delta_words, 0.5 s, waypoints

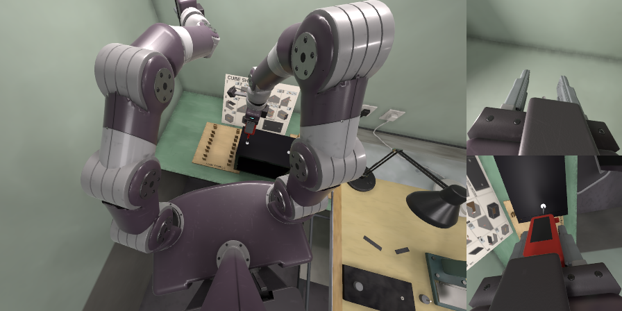R 68 568 394, -5 100 2, -24 1 -97, 46. L -176 286 667, -45 -2 89, -5 100 0, 48. Base. Camera 1757, 0 91 41, 100 0 0

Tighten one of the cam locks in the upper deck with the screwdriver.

R down 1 tipaway 0 close 10 L right 1 away 1 tipaway 0 B501499500
